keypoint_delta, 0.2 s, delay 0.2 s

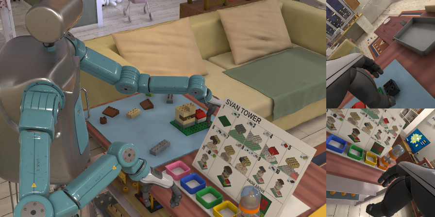R -3 904 998, 0 100 0, 100 0 8, 57, tips 15 10 124, 21 83 125, 4 83 125. L 234 994 1608, 0 100 0, -84 0 -55, 60, tips 15 -9 124, 21 -84 125, 4 -85 125. Base. Camera 1852, 0 50 87, 100 -1 0

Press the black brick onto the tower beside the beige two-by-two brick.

R500500500495500499504500500t500499500i500500500m500500500 L502524503520499513476500485t500485500i500514500m500514500 B500500500
